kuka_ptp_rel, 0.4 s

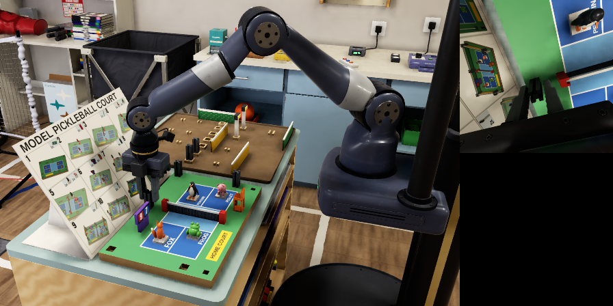R joints -27 62 56 0 62 119, 588 265 61, -1 -1 -100, -100 4 1, 26. Torso joints 441. Base. Camera 120 1118 656, 25 -86 -44, -96 -29 1

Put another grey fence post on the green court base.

PTP_REL {A1 3.98, A2 -6.67, A3 4.34, A4 2.17, A5 1.50, A6 -5.40}
GRIP(30.8)
